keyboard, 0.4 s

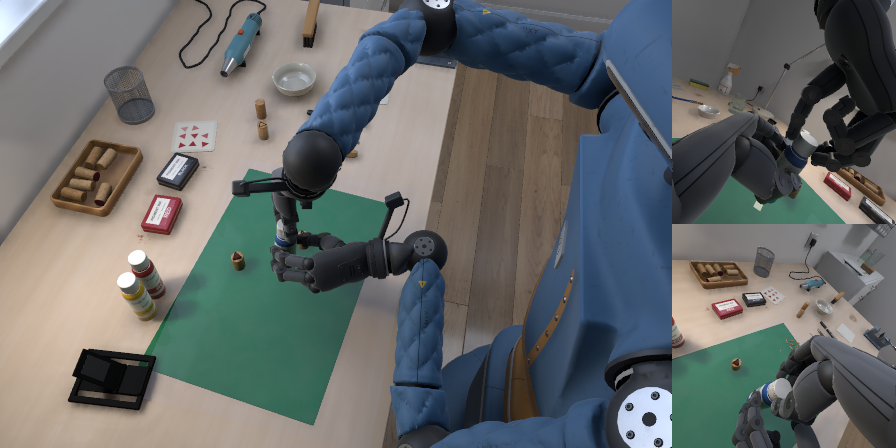R -85 705 508, -9 97 -23, -18 21 96, 25, tips 13 25 124, 25 66 125, 6 66 125, -14 43 57. L -86 754 493, -78 35 52, 61 23 76, 28, tips 20 -23 123, 25 -67 125, 6 -67 125, -14 -43 56. Camera 863, -1 81 58, 100 1 0

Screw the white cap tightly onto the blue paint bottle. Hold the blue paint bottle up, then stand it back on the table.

R> d1 r9 w2 q5 j1 z30 thumb 3 -15 -1 index 2 17 0 middle 0 18 0 ring 0 -1 5 L> f1 x15 thumb -1 0 0
